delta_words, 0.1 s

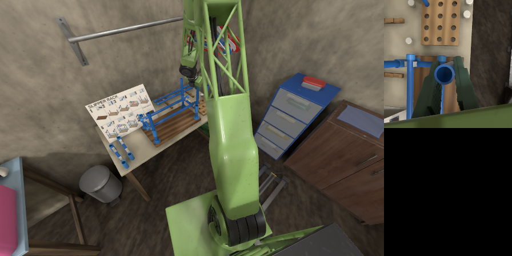R 45 589 884, 27 88 39, 82 0 -57, 18. Base. Camera 890, 0 75 66, 100 0 0

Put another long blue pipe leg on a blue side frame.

R left 4 down 4 near 5 tipaway 0 close 18 B500500500
